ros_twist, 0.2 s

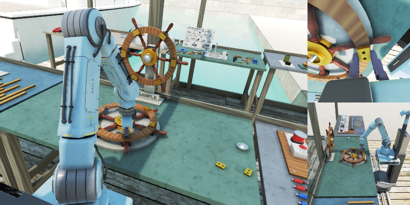R 437 49 90, 0 0 -100, -87 -50 0, 25. Base. Camera -251 -288 651, 84 26 -48, 34 -94 8

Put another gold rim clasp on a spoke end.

twist: {linear: {x: -0.001, y: 0.001, z: -0.008}, angular: {x: 0.00, y: 0.00, z: 0.00}}
gripper: {position: 0.000}
cmd_vel: {linear: {x: 0.000, y: 0.000}, angular: {z: 0.00}}
